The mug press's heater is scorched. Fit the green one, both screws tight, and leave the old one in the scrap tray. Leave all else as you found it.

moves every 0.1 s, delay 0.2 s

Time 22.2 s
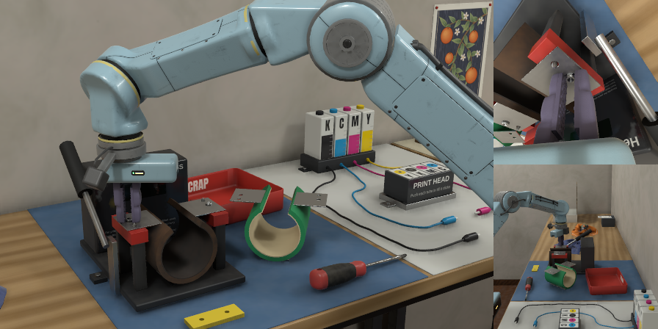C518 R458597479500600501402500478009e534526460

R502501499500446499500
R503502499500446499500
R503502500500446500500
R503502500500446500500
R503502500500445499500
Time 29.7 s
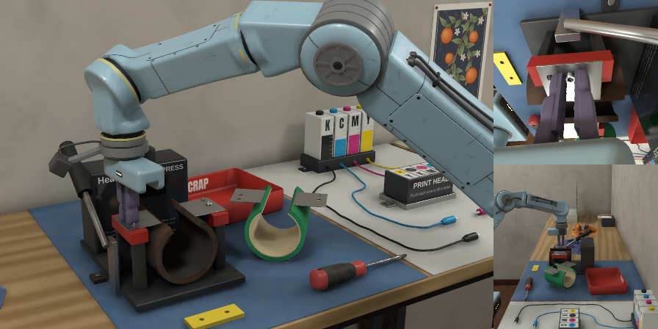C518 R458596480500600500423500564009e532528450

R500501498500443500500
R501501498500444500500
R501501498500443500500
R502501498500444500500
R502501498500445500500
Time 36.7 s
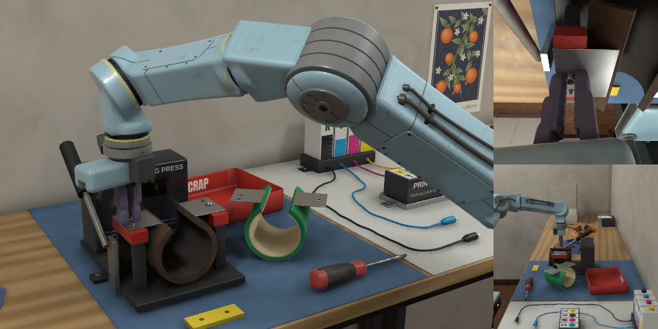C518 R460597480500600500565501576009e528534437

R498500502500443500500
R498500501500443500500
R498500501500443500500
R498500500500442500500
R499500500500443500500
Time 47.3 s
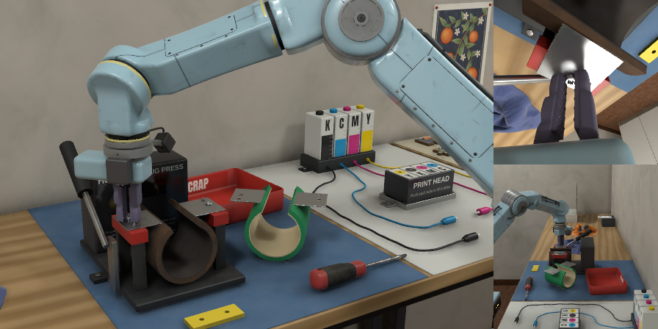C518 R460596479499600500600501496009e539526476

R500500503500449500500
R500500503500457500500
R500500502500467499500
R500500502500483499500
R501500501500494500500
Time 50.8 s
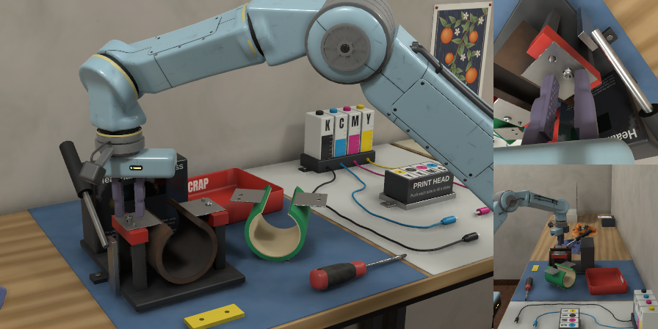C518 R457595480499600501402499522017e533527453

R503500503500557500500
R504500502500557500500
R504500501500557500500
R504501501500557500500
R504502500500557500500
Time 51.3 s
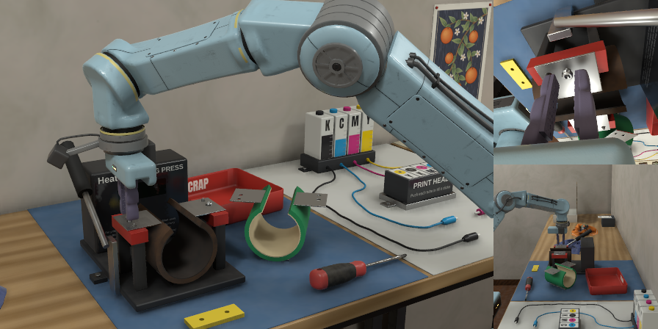C518 R459595481500600500474500597017e531529446

R503503499500557500500
R502503498500546500500
R502504498500535500500e494510483
R501502499501520500500e494511485
R499502498501507500482
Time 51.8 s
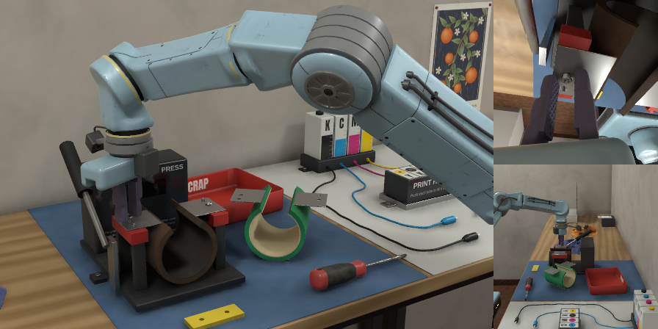C518 R460596481500600499565501576017e528533437

hold
hold
R500500500
R501500501500499499500
R500500501500490499500
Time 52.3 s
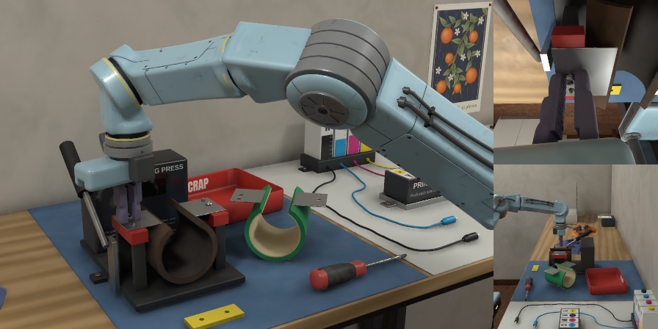C518 R460597480500600500574501567010e527535435

R500500502500478500500
R499500502500463500500
R499500502500450500500
R498500502500443500500
R498500502500444499500
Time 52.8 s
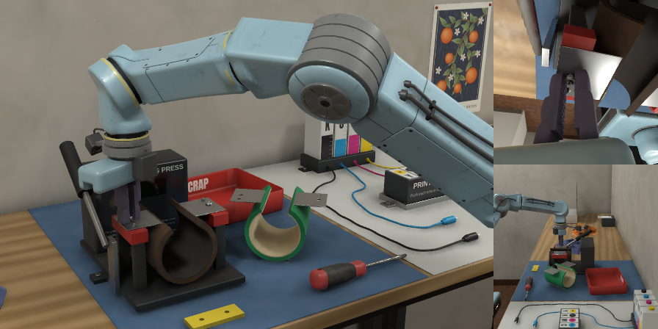C518 R459596480500600500540500592009e529532440

R498500501500443499500
R498500500500443500500
R498500500500443500500e504495512
R499500500500443500500
R499500499500444500500
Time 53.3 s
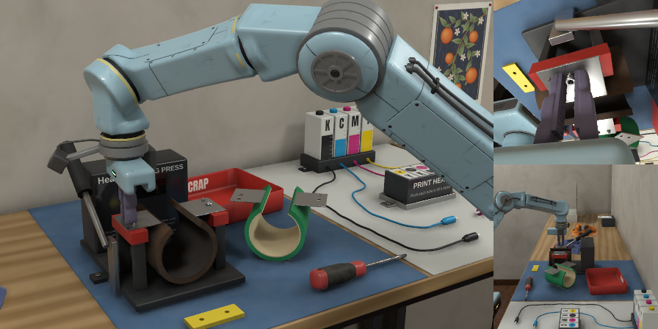C518 R458596480500600500438499578009e531529448

R500500499500443500500
R500500499500443500500
R500500499500443500500
R501500499501443500500
R502500499501443500500
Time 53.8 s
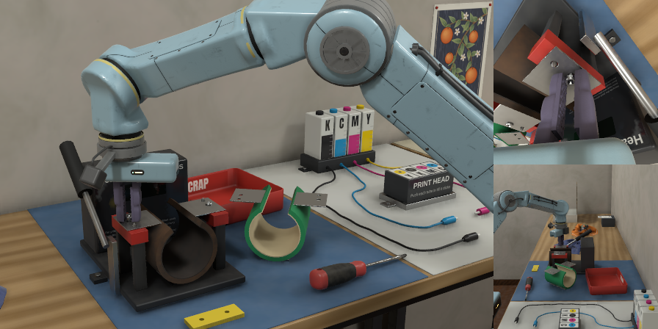C518 R458596479499600500402499482009e534526456

R502500499500445500500
R502500500500445500500
R503500500500446500500
R503500500500445500500
R503500501500446500500
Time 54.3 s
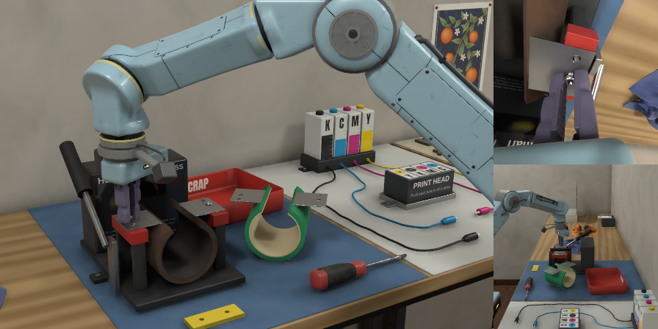C518 R458596478499600500468500405009e536525463

R503500501500446500500
R503500502500446500500
R503500502500446500500
R502500502500446500500
R502500503500448500500
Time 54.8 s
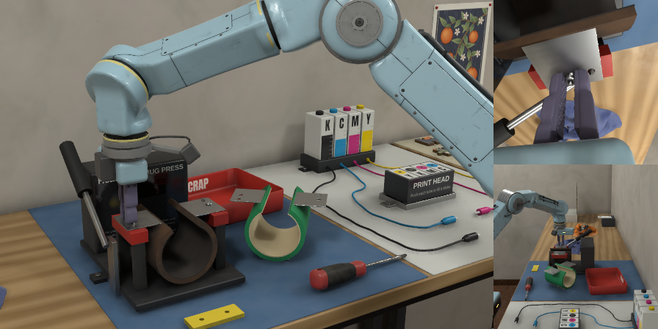C518 R460596478499600500565500424009e538525470

R501500503500448500500
R501500503500448500500
R501500503500449500500
R500500503500449500500
R500501503500450499500
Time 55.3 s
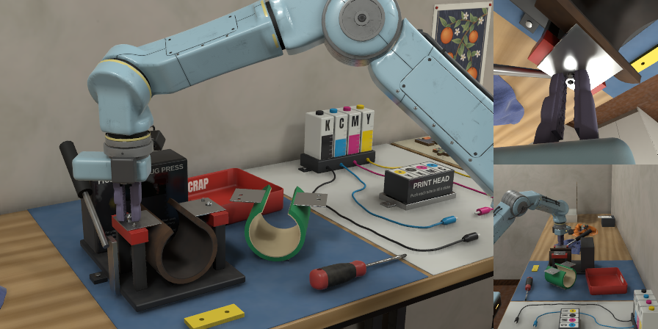C518 R460596479499600500599501514009e540526477

R499501502500457499500
R500500502499467500500
R500499501499480500500
R500498501
hold
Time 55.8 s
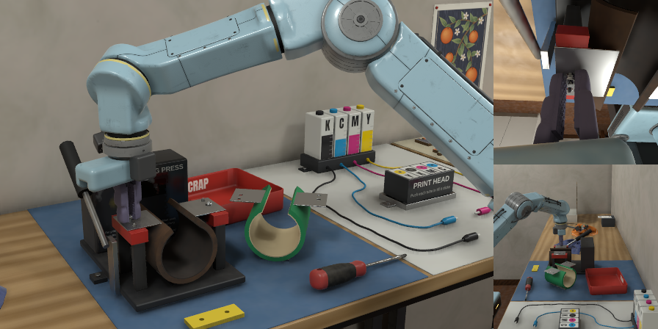C518 R460596480499600500561501580009e539529481

hold
hold
R501498500
R501495500501501500500
R502493498501506500500
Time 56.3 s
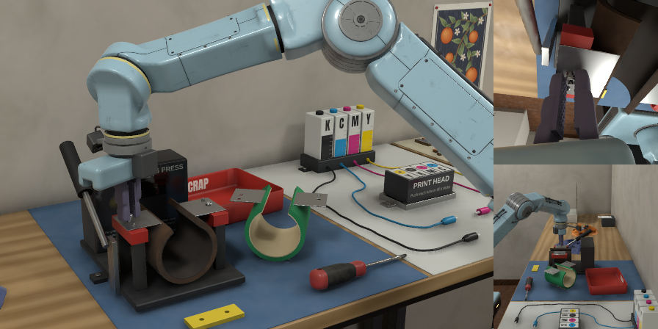C518 R460595480500600500559501581009e540529481

R504492495500515500500
R507494491500528500500
R510497488500539500500
R512500486500544500500
R512501487500546500500
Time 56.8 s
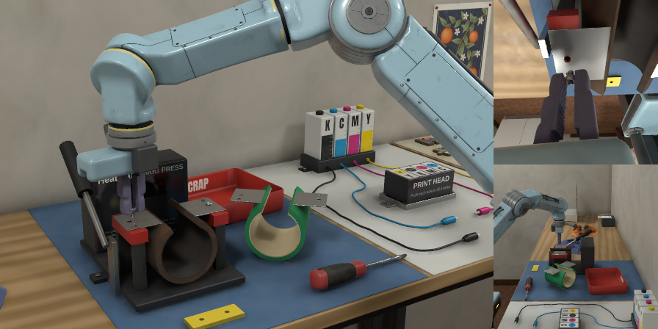C518 R463592477500600500586500552009e542524477

R512501486500547500500
R512501486500547500500
R512501486500548500500
R512501486500548500500
R513501487500548499500e508489479
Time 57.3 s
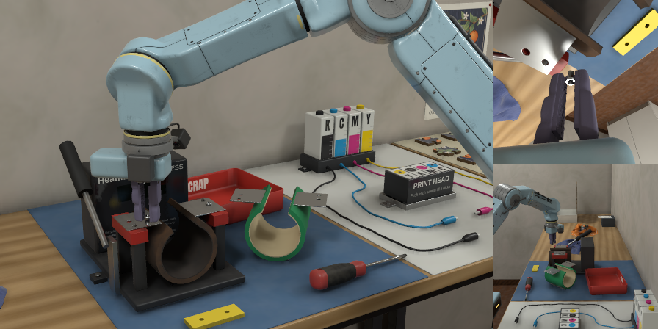C518 R469593469499600500594501466009e547517469

R513503487500548499500
R512505486500549500500
R512509488500549500500
R512514489500549500500
R512518489500548500500
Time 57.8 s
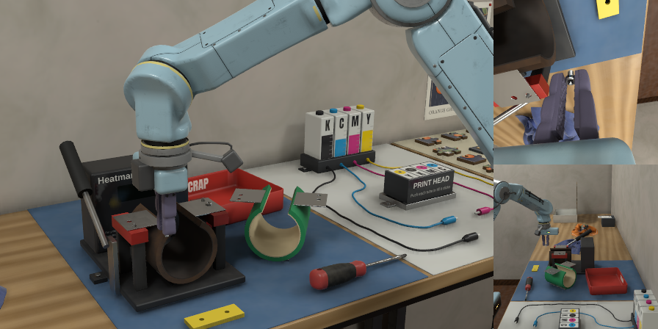C518 R476595462499600499529500404009e551512459

R512521490500547499500
R511523491500547499500
R510525491500546500500
R510526492500543500500
R508527494500537500500
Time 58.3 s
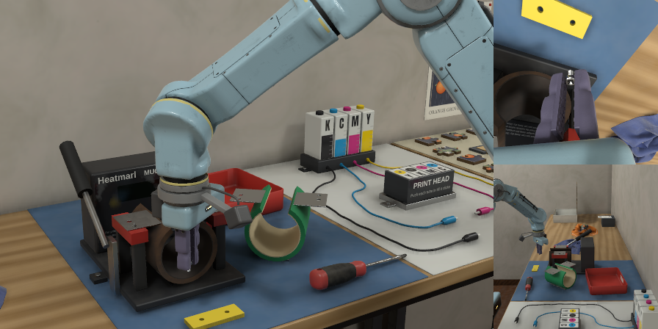C518 R482607456499600500443499418009e550511450

R506526496500530500500
R504519498500520500500
R502513499500513500500
R501505500500506500500
R500502499
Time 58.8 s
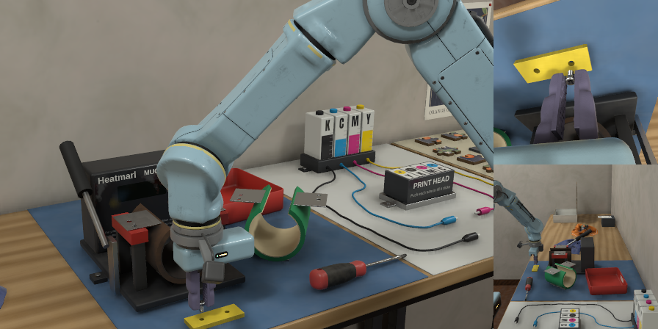C518 R485619455499600500411499455009e546514445

R500500499500500500500
hold
hold
R500501500
R500502500
R500503500
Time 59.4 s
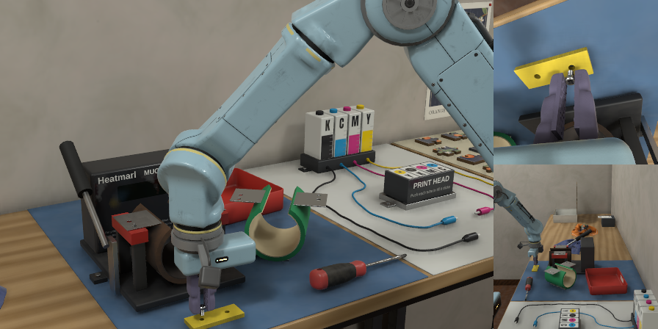C518 R485620454499600500410499456009e546514445

R500504499
R500505499
R500504500
R500504500
R500503500
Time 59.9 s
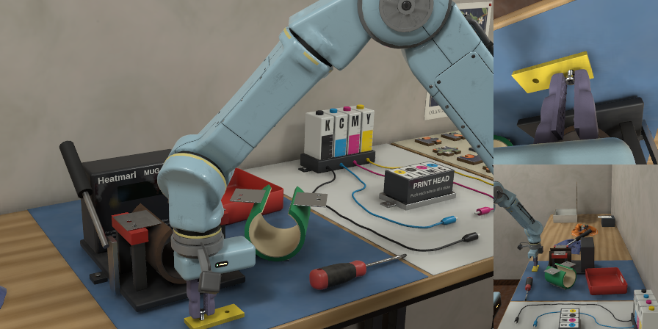C518 R485622454499600500410499456009e545515445

hold
hold
R499500500500500500510
R499500500500500500508
R499498500
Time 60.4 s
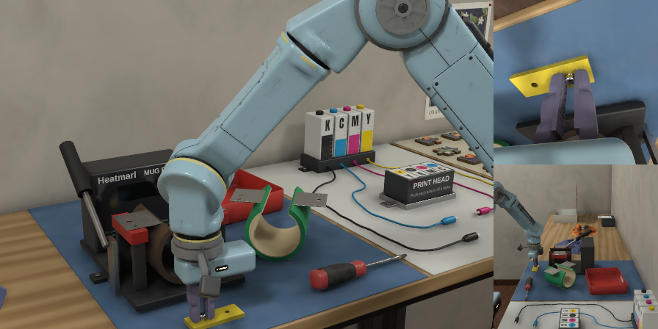C518 R485623454499600500410499456010e544516445

R499493500
R498484503500501500500
R498476506500504499500
R500469513500512500500
R503465519500522500500
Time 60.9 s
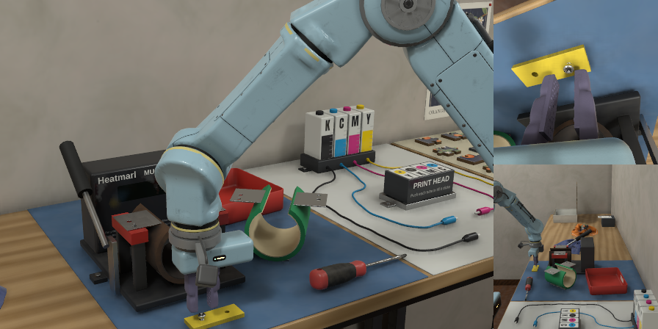C518 R484616455499600500409499459018e547514445

R506466524500535500500
R508471527500545500500
R509474530500552500500
R509478530500554500500
R506483531500556500500
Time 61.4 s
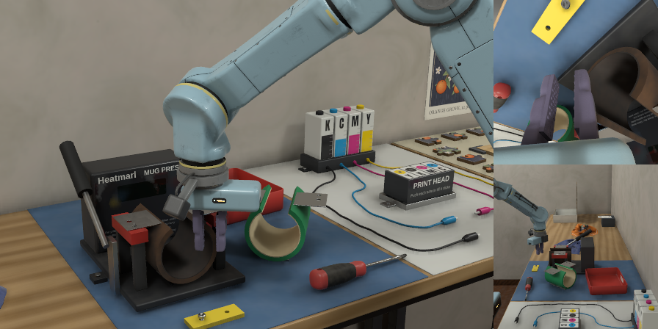C518 R488599469499600500404499528018e555508445

R503489532500555500500e493504496
R499494532500555500500
R497497531500554500500
R497498531500554500500
R498498529500554500500
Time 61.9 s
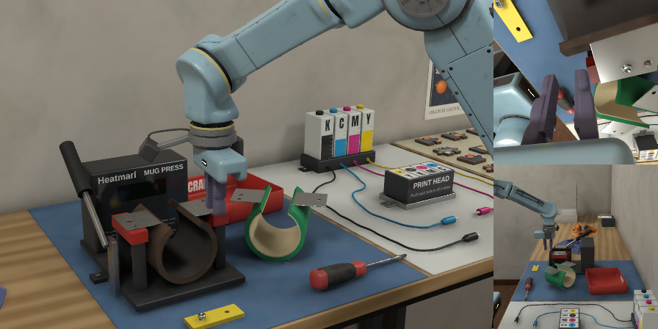C518 R489593486500600500478500597018e551510444

R499499524500551500500
R499501517500544500500
R500502509501531500500
R500502503501520500500
R500501500500510500500
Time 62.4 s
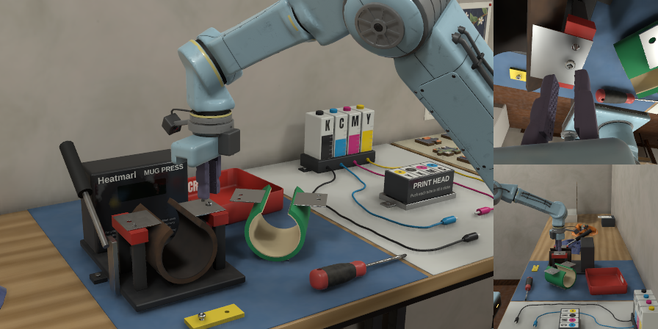C518 R488593497500600500559500581018e543517442

hold
hold
hold
R500504500
R501507500
R500508500
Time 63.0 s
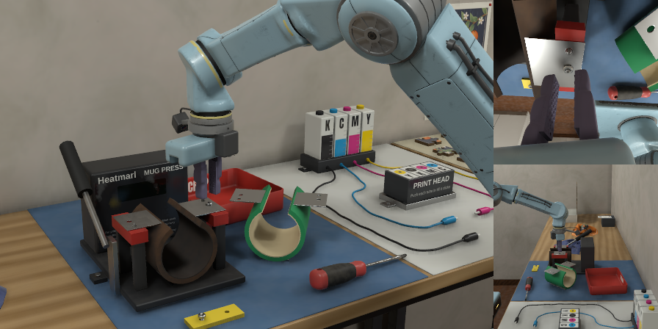C518 R488593497500600500566500575018e542518441

R500508499500499501500
R499506499
R499502498500500500482
hold
hold
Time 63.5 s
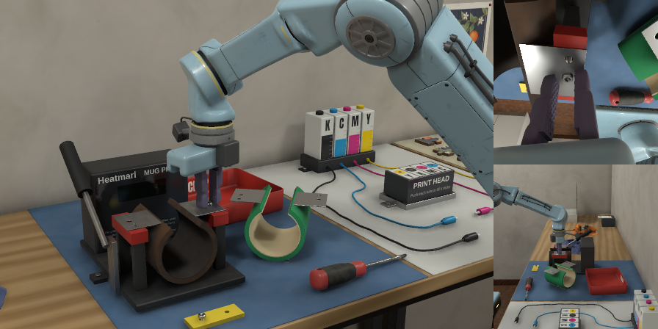C518 R488597497499600500565501576017e541519441

hold
R500500501500498500500
R499500501500488500500
R499500501500475500500
R498500501500460500500
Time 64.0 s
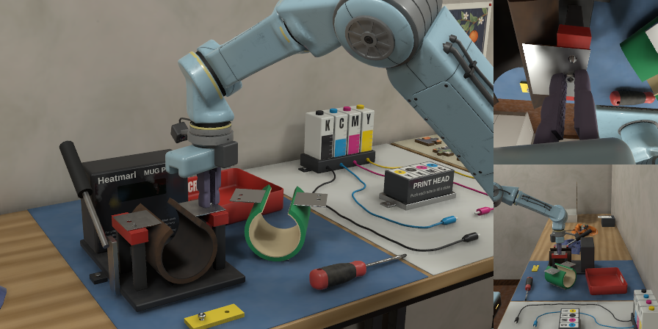C518 R488597497499600500563501578009e541518442

R498500501500450500500
R497500501500444500500
R497500500500443500500
R497500499500444500500
R498500499500443500500
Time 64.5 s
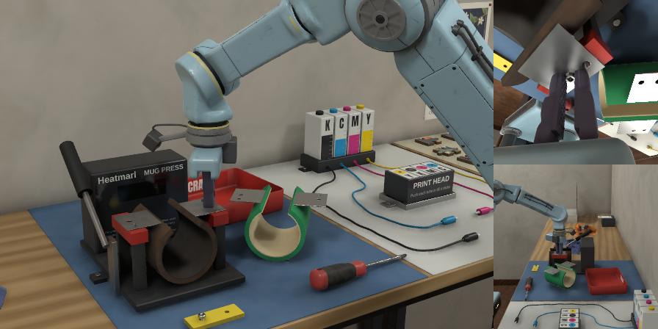C518 R487597497500600500482500598009e546514451

R498500498500443500500
R498500498499444500500
R499500497499444500500
R500500497500444500500
R500500497500443500500
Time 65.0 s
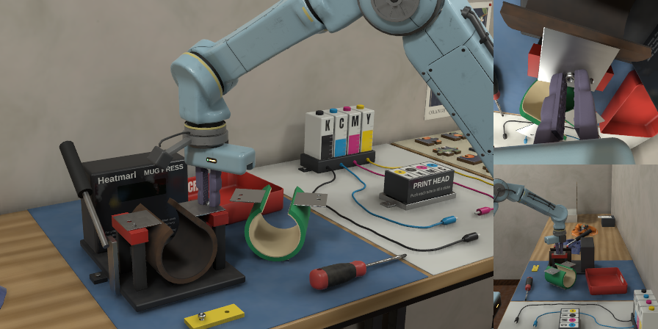C518 R486597496499600500405500531009e550512460

R501500497500443500500
R502500497500443500500
R502500497500445500500e506498509
R503500498500444500500
R503500498500445500500
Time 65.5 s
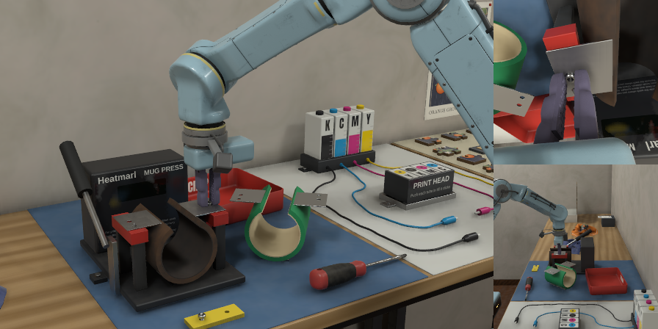C518 R486597495499600500428500430009e554511466

R503501499500445500500
R504501499500446500500
R504501500500446500500
R504501500500447499500
R503501501500447499500
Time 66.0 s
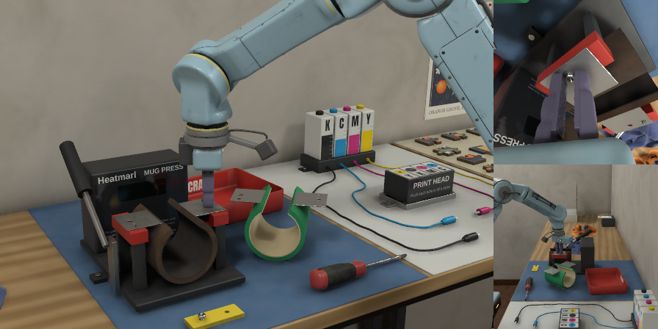C518 R487597495499600501524501403009e558510473

R503501502500446499500
R503501502499445500500
R502501502499446500500
R502501502500447500500
R501501503500447500500
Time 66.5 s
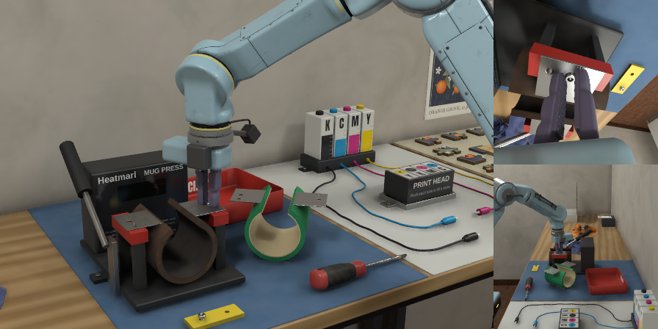C518 R488597495499600501596501471009e561511481

R500501503500446499500e502504511
R500501502500447499500
R499501502500451500500
R499501502499460500500
R500501501500472500500e502506512
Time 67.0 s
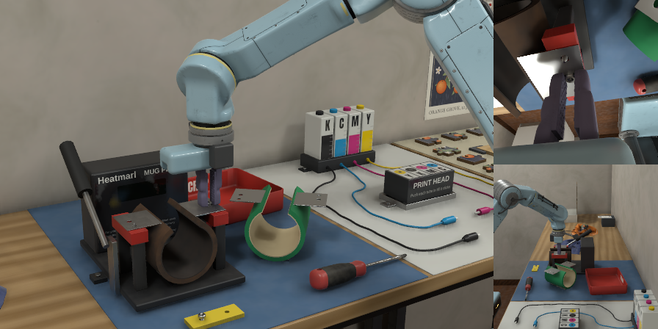C518 R488597497499600501575500566009e563513487

R500501501500488500500
hold
R500501500500500499500
hold
R500501500500500500500
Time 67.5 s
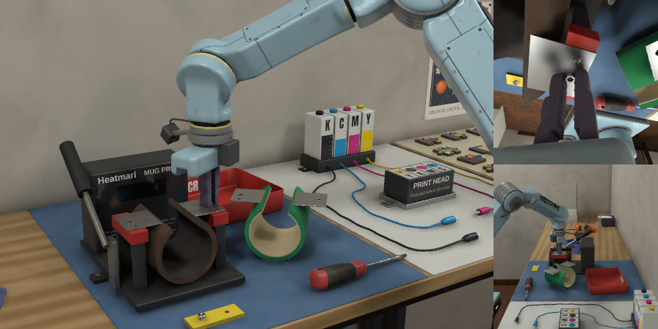C518 R488597497499600500549500587009e563515491

hold
hold
R501500501500500500510
R501498502500503500508
R501497502500513500500
R501497500500524500500
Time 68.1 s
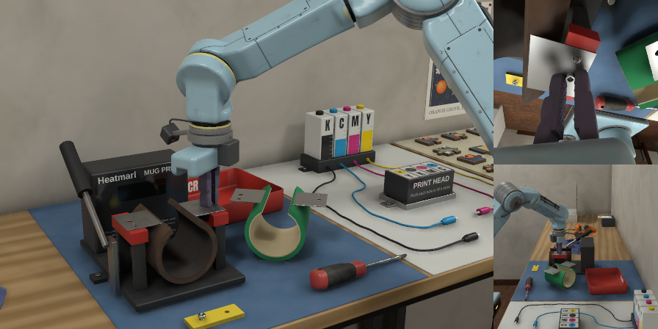C518 R488596497499600500549500587017e564515491

R502498498500537500500
R502499497500547500500
R502500497500550500500
R501500497500552500500
R500500496500552500500
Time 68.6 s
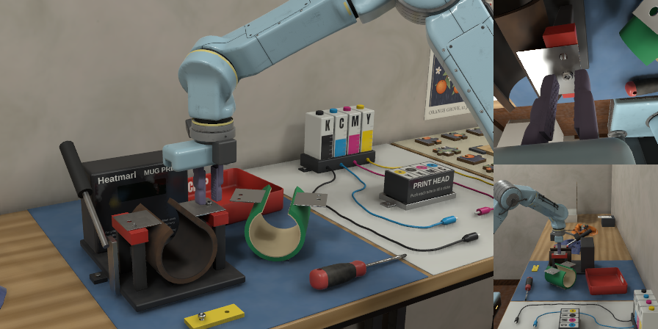C518 R489595497499600500591501541017e563512485

R499500496500553500500
R499499497500554500500
R499500497500555500500
R498500497500554500500
R497500498500554499500
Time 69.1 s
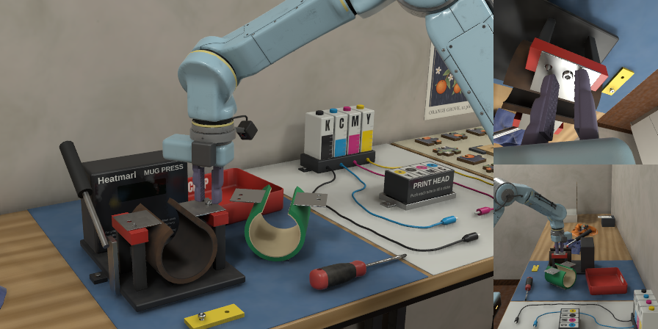C518 R489595495499600500583501445017e561510477

R496500499500554499500
R496500499500554500500
R497500499501554500500
R497500501500554500500
R496500501500555500500
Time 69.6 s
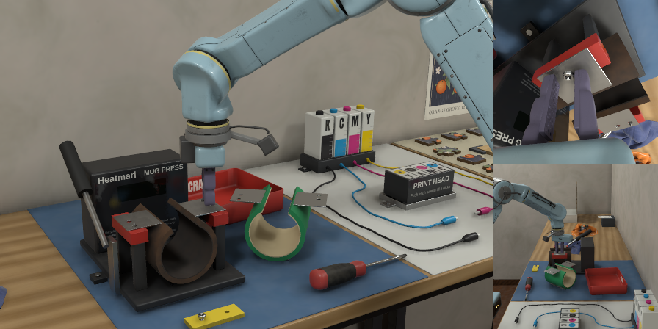C518 R487595494499600500496500400017e557510470

R497500502500555500500
R497500502500556500500
R498501504500557500500
R499501504500556500500
R499500504500557500500
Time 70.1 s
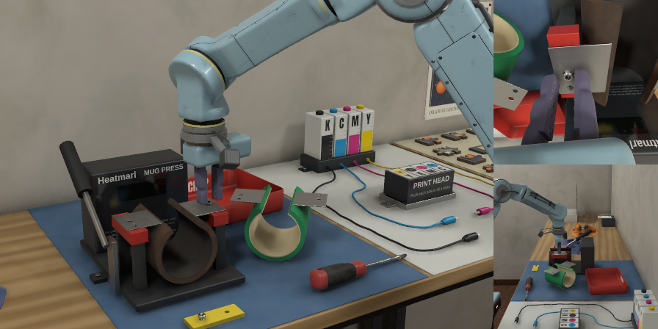C518 R485595495499600501411499454017e553511464

R500500504500557500500
R501500503500557500500
R502500503500557500500
R503500503500557500500
R504500503500556500500
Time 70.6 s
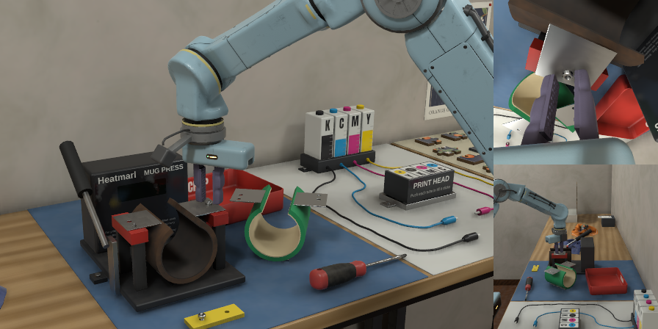C518 R485595497500600501418499558017e549513457

R504500501500557500500
R504500500500557501500
R504502500500556500500
R504503500500554500500
R502503499500544500500
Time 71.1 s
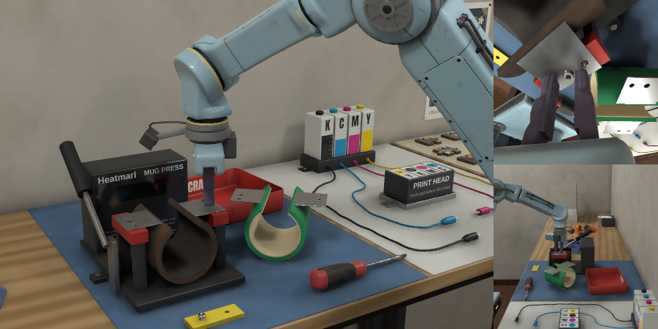C518 R487595498499600500512500599017e546515449

R502502498500530500500
R500502498500516500500
R499501498500505500482
hold
hold
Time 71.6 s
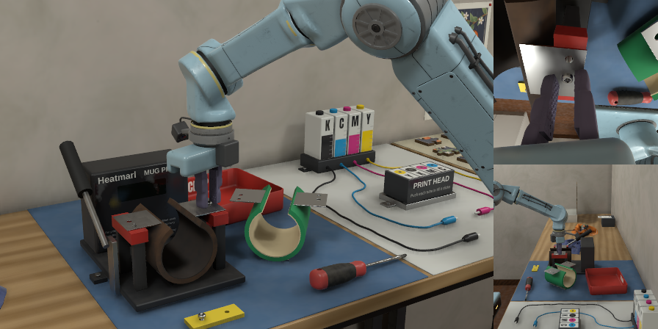C518 R488597497500600500566500575017e543517444

R500500500
R500500500500497500500
R500500501500486500500
R499500501500474500500
R498500501500459500500
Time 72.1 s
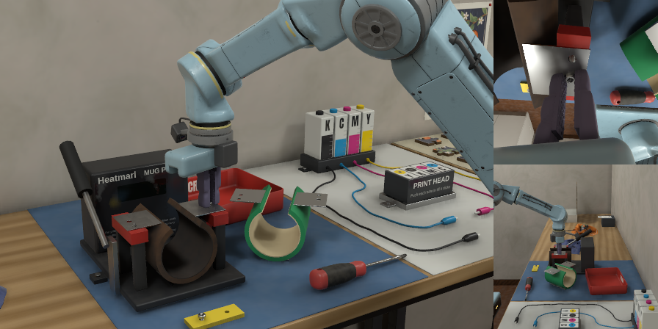C518 R488597497500600500563501578009e544517445

R498500501500448500500
R498500500500444500500
R497500500500444500500
R498500499500444500500
R498500499500443500500
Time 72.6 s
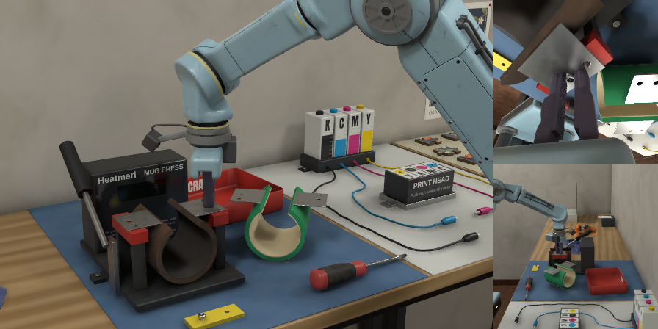C518 R487597497499600500480500598009e548513453

R498501498500443500500
R498501497500443500500
R499501497500444500500
R500501497500443499500
R500501497500444499500
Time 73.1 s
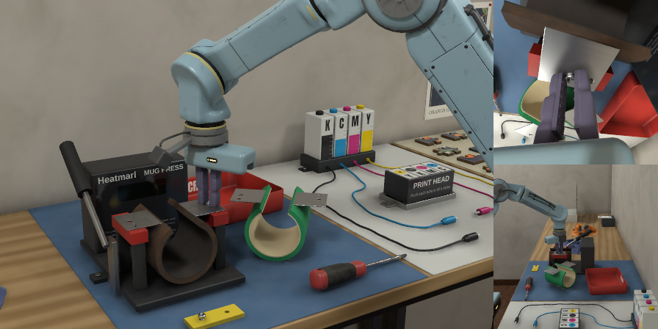C518 R486597496499600501404499528009e552512462

R501501497500443500500
R502501497500442500500
R502501497500444500500
R503501498500445499500
R503501498500445499500
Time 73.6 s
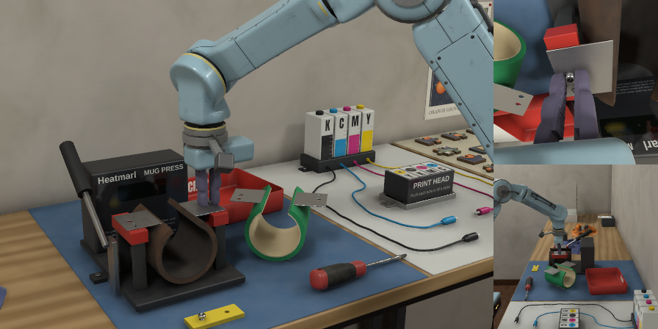C518 R486597495499600501430500429009e555511469

R503501499500446499500
R503501499499446500500
R503501500499445500500
R503501501500446500500e504500510
R503501501500446500500
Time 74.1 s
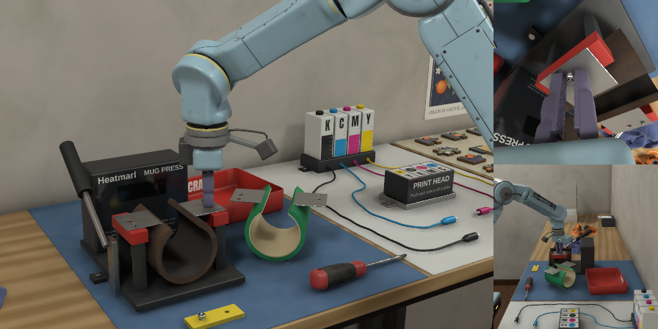C518 R487597495499600501526501403009e559511476

R503501502500446500500
R502501502500447499500
R502501502500446499500
R501501503500447500500
R500501503500447500500
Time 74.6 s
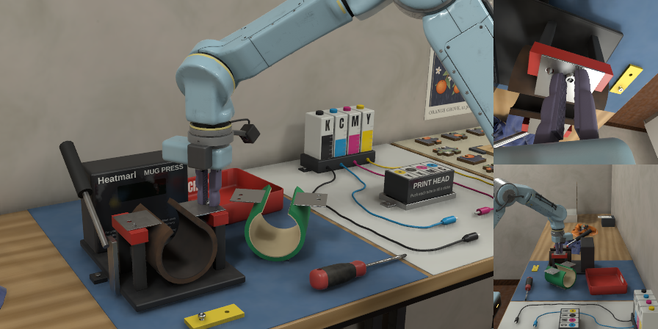C518 R488596495499600501596501473009e561512482

R500501503500447500500
R499501503500446499500
R499501502500450499500
R499501502499461500500
R499501501499474500500
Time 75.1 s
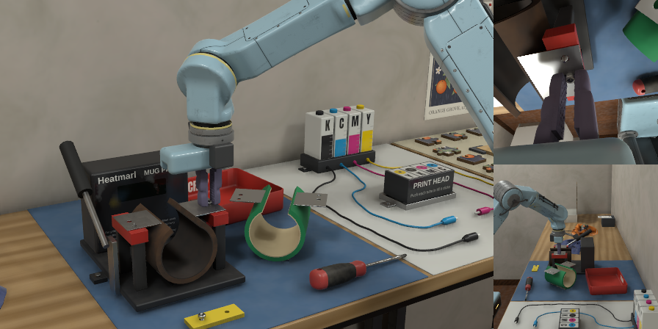C518 R488596497499600501574500568009e563514490

R500501501500488500500
hold
hold
R500500501500501499510
R501499502500503499508
